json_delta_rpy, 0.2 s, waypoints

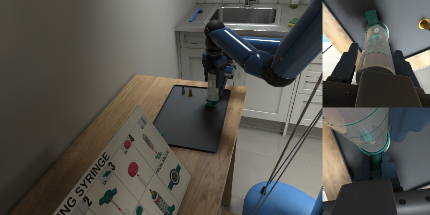R 426 -145 31, 12 57 -81, 98 -20 0, 21. L 434 -102 112, 0 0 -100, 80 -60 0, 60. Base. Camera 238 876 696, 34 -74 -58, -93 -36 -9

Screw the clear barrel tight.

{"right": {"position": {"x": 0.3, "y": -0.1, "z": -1.2}, "rotation": {"roll": -0.2, "pitch": 0.1, "yaw": 0.0}, "grip": 0.00}, "left": {"position": {"x": 0.3, "y": 0.0, "z": -0.2}, "grip": 0.46}, "base": {"forward": 0.0, "left": 0.1, "turn_left": 0.0}}
